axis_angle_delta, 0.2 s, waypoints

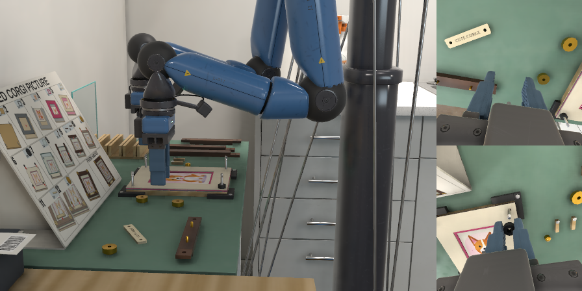R 408 -76 91, 0 0 -100, -1 -100 0, 16. L 317 243 92, 0 1 -100, 1 -100 -1, 42. Base. Camera 123 1350 418, 7 -97 -23, -100 -7 0

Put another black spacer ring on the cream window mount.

right position: 0.1 0.0 -0.4; gripper: 0.9
left position: 0.0 0.0 0.0; rotation: 0.92 -0.28 0.27 0.1
base: 0.0 0.0 0.0
